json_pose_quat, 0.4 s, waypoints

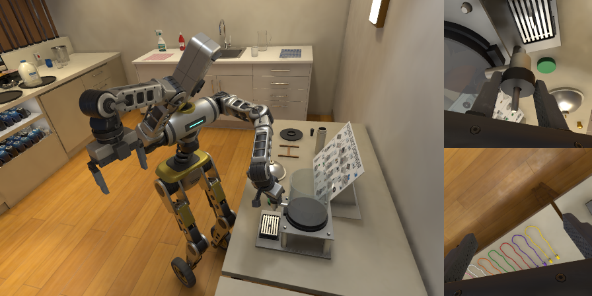R 345 -429 515, 0 0 -100, -10 100 0, 110. L 511 27 197, 1 44 -90, -100 2 0, 41. Base. Camera 933 -606 941, -62 56 -55, 71 70 -8
{"right": {"position": [0.345, -0.429, 0.515], "rotation": [0.000, -0.048, 0.999, -0.001], "gripper": 0.110}, "left": {"position": [0.511, 0.027, 0.197], "rotation": [0.161, -0.681, 0.697, 0.158], "gripper": 0.041}, "base": [0.000, 0.000, 0.000]}

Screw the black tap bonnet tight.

{"left": {"position": [0.510, 0.028, 0.197], "rotation": [0.203, -0.429, 0.874, 0.099], "gripper": 0.037}}
